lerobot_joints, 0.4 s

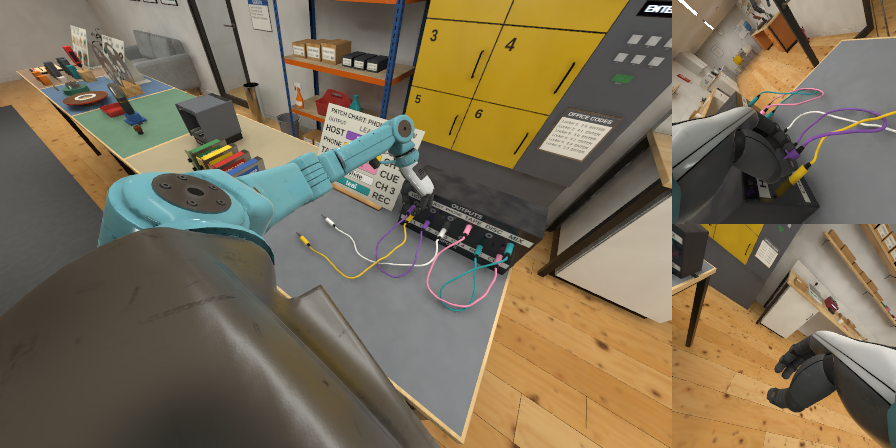R joints 107 90 -98 122 72 -63 37, 428 -403 1123, 0 0 -100, 100 0 0, 24, tips 15 27 124, 23 66 125, 7 67 125. L joints 55 38 -31 58 83 -88 -73, 543 322 986, 0 0 -100, -23 97 -1, 7, tips 15 -36 123, 23 -58 125, 6 -58 125. Torso joints 395. Base. Head 55 48. Camera 86 64 1449, 39 54 -75, 82 -58 0
{"right_j1.pos": 107.1, "right_j2.pos": 89.9, "right_j3.pos": -98.4, "right_j4.pos": 122.0, "right_j5.pos": 71.7, "right_j6.pos": -63.0, "right_j7.pos": 36.5, "right_grip.pos": 25, "right_thumb_x.pos": 15.0, "right_thumb_y.pos": 27.1, "right_thumb_z.pos": 124.0, "right_index_x.pos": 23.5, "right_index_y.pos": 66.1, "right_index_z.pos": 125.2, "right_middle_x.pos": 6.7, "right_middle_y.pos": 66.9, "right_middle_z.pos": 125.1, "left_j1.pos": 55.4, "left_j2.pos": 37.6, "left_j3.pos": -30.8, "left_j4.pos": 57.9, "left_j5.pos": 83.1, "left_j6.pos": -87.8, "left_j7.pos": -73.5, "left_grip.pos": 8, "left_thumb_x.pos": 14.7, "left_thumb_y.pos": -35.7, "left_thumb_z.pos": 123.5, "left_index_x.pos": 23.4, "left_index_y.pos": -58.4, "left_index_z.pos": 125.0, "left_middle_x.pos": 5.6, "left_middle_y.pos": -57.9, "left_middle_z.pos": 125.1, "t1.pos": 394.8, "forward.pos": 0.0, "left.pos": 0.0, "turn_left.pos": 0.0, "pan.pos": 54.6, "tilt.pos": 48.2}

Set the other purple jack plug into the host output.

{"right_j1.pos": 107.0, "right_j2.pos": 89.7, "right_j3.pos": -98.4, "right_j4.pos": 121.9, "right_j5.pos": 71.7, "right_j6.pos": -63.0, "right_j7.pos": 36.6, "right_grip.pos": 26, "right_thumb_x.pos": 15.0, "right_thumb_y.pos": 27.2, "right_thumb_z.pos": 124.0, "right_index_x.pos": 23.5, "right_index_y.pos": 66.4, "right_index_z.pos": 124.9, "right_middle_x.pos": 6.6, "right_middle_y.pos": 66.8, "right_middle_z.pos": 125.1, "left_j1.pos": 58.2, "left_j2.pos": 35.8, "left_j3.pos": -31.4, "left_j4.pos": 52.6, "left_j5.pos": 82.4, "left_j6.pos": -88.1, "left_j7.pos": -76.4, "left_grip.pos": 0, "left_thumb_x.pos": 16.8, "left_thumb_y.pos": -58.4, "left_thumb_z.pos": 113.8, "left_index_x.pos": 21.4, "left_index_y.pos": -46.4, "left_index_z.pos": 120.2, "left_middle_x.pos": 5.2, "left_middle_y.pos": -46.7, "left_middle_z.pos": 119.8, "t1.pos": 394.8, "forward.pos": 0.0, "left.pos": 0.0, "turn_left.pos": 0.0, "pan.pos": 54.5, "tilt.pos": 48.2}
